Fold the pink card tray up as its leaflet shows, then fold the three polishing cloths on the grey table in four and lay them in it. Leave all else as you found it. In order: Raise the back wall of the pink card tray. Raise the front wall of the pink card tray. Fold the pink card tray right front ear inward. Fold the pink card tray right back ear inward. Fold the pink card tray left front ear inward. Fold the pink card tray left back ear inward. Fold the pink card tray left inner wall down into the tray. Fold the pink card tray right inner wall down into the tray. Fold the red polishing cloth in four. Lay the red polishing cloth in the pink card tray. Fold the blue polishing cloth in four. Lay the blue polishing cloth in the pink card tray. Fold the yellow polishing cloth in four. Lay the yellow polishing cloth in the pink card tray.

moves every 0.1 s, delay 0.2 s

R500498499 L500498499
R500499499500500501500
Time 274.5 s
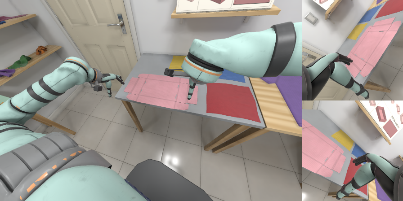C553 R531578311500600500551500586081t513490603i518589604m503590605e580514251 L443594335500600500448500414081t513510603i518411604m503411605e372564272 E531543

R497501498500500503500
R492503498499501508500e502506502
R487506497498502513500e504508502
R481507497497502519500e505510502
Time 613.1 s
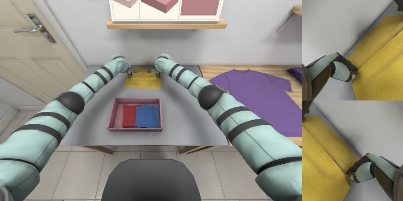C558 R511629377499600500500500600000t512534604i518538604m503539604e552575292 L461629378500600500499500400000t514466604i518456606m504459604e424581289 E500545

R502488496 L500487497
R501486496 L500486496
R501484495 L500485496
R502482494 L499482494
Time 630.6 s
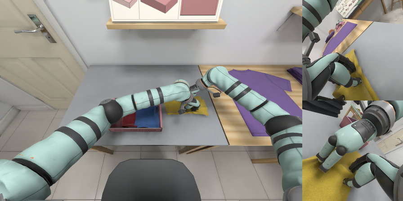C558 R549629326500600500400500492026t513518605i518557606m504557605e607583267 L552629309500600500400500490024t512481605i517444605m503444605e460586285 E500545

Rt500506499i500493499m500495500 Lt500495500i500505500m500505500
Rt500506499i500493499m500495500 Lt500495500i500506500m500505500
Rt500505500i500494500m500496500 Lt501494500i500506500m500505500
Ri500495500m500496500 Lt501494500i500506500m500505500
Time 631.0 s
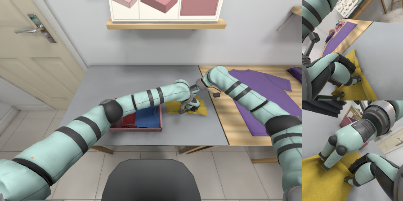C558 R550629326500600500400500492014t513524604i518550605m504551605e607583267 L552629309500600500400500490014t512476605i517449606m503450605e460586285 E500545

Rt500505500i500494500m500496500 Lt500493500i500506500m500506500
Rt500506500i500493499m500496501 Lt500492500i500507499m500506500
Rt500507499i500493498m500496500 Lt501496499i500508498m500507499
Rt500502499i500494498m500495500 Lt501495498i500505498
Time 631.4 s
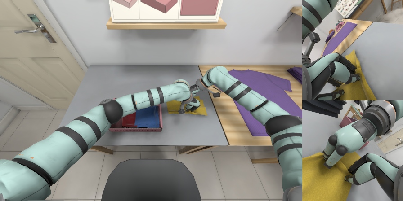C558 R550629326500600500400500492006t513526605i518545606m504546605e607583267 L552629309500600500400500490006t512473606i517454606m503455606e460586285 E500545

Ri500497499m500495500 Lt503477492i499513494m501507496
Rm500495499 Lt506462481i497522488m502511493
Rt501520494i498489495m500496497 Lt508453470i496528482m502515490
Rt504535483i497479488m500492493
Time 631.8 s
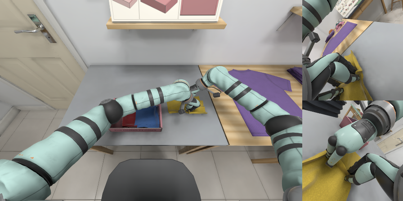C558 R549629326500600500400500492003t513526605i518541605m504541606e607583267 L552629309500600500400500490000t511472605i518460605m503458606e460586285 E500545

Rt506545472i495472481m501488491
hold
Li496528481
hold
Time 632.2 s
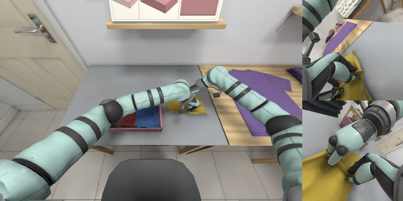C558 R549629326500600500400500492000t514528605i518541605m505540604e607583267 L552629309500600501400500490000t511470605i518460605m503458606e460586285 E500545

hold
Ri495471480m501487492
hold
hold
hold
hold
Rt506543472
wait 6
R500501500 L499501499
R500500500 L499500499
R500499500 L499498499
R500497500 L499496499
R500494499 L499494499
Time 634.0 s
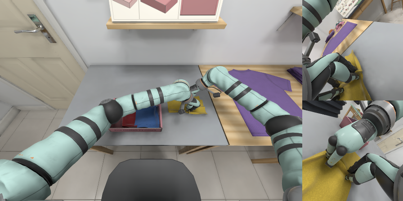C558 R549629326500600500400500492000t514529604i518541605m504540604e607583267 L552629309500600501400500490000t511470605i518460605m503458606e460586285 E500545

R499491499 L499491499t509455470
R499489499 L499489498
R499487499m501486491 L498487498
R499485498t506543472 L498485499
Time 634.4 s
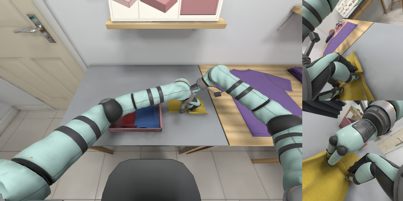C558 R549627326500600500400500492000t513529604i518541605m504541605e607582266 L552627309500600500400500490000t511470605i518460605m503458606e459585285 E500545

R500483498500501500500 L499482499500501500500
R500481498 L499480498
R500479498500501500500 L498479497500502500500
R500478498500501500500 L498478497
